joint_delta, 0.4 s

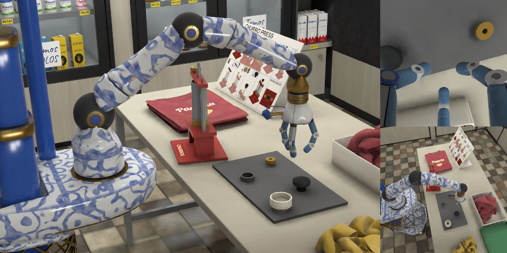R joints 10 46 -5 72 5 62 -60, 617 -127 90, 0 1 -100, 72 69 1, 43, tips 0 -29 146, 26 15 146, -25 15 147. Torso joints 396. Camera -276 -1585 851, 33 87 -37, 93 -37 -4

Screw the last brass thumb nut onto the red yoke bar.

R489486501526499488510500i500500500m500500500
